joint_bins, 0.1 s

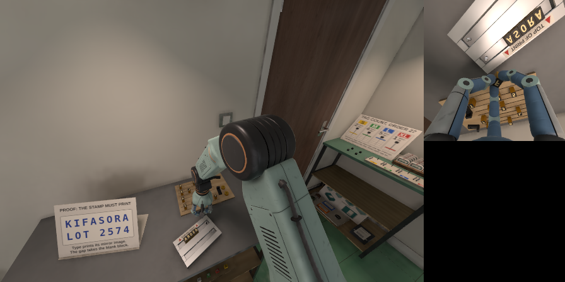R joints -8 29 111 2 35 -34, 452 73 72, 0 3 -100, 76 65 2, 11, tips 0 -6 145, 16 7 145, -15 8 146. Torso joints 301. Base. Camera 54 178 726, 80 -31 -52, -36 -93 0

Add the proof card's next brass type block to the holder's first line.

125 126 133 126 125 93 0 128 128 128 128 128 128 128 128 128 128 128 128 128
